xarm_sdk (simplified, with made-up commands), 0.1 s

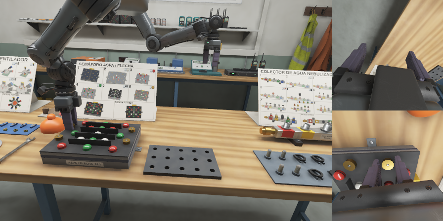R -251 -275 69, 0 0 -100, 21 98 0, 34. L 460 -51 271, 0 0 -100, 0 -100 0, 94. Base. Camera -104 -979 399, 30 88 -38, 95 -30 4
right.set_servo_cartesian([-250.9, -274.7, 68.8, -179.8, -0.1, 168.0])
right.set_gripper_position(304)
left.set_servo_cartesian([460.5, -50.6, 270.7, -180.0, 0.0, 0.0])
left.set_gripper_position(850)
base.move(0.0, 0.0, 0.0)

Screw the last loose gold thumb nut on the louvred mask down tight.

right.set_servo_cartesian([-251.0, -273.6, 68.7, -179.8, -0.1, 194.5])
left.set_servo_cartesian([460.6, -50.5, 270.6, -180.0, 0.0, 0.0])
base.move(-0.2, 0.1, 0.0)
